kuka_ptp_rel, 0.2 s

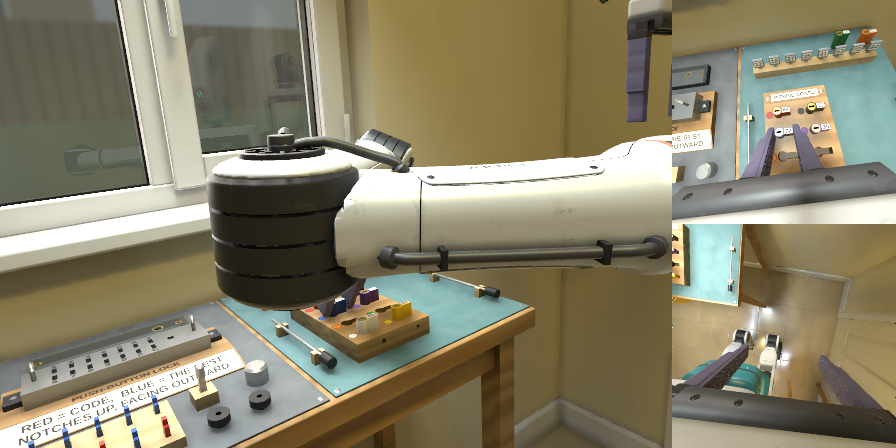R joints 143 47 -94 107 -43 111 -112, 303 -205 1145, 0 0 -100, 0 -100 0, 128. L joints 96 64 -93 118 -112 74 -122, 527 284 901, 51 1 -86, 1 -100 0, 33. Torso joints 279. Base. Camera -37 627 1174, 83 -52 -22, -55 -83 -9

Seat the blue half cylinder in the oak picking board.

L: GRIP(47.6)
